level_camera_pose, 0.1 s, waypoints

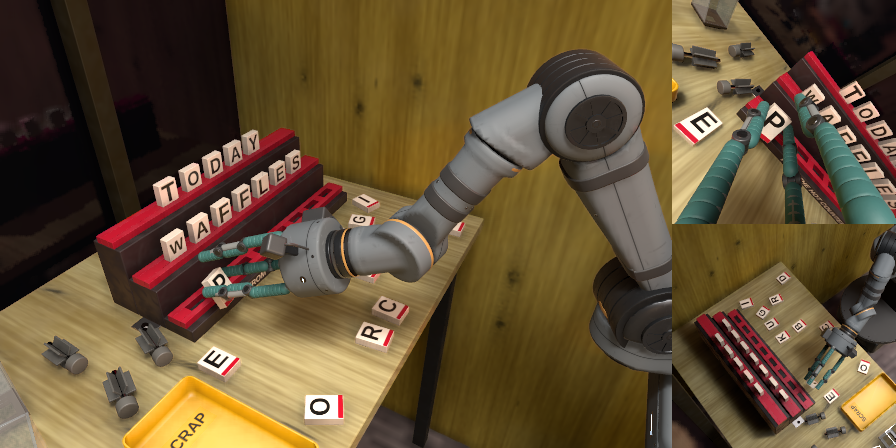R -175 460 560, -89 37 27, -34 -93 16, 43. Base. Camera 571, 0 55 83, 100 0 0
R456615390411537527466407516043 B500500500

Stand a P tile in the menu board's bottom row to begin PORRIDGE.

R450616392410523536480403510041
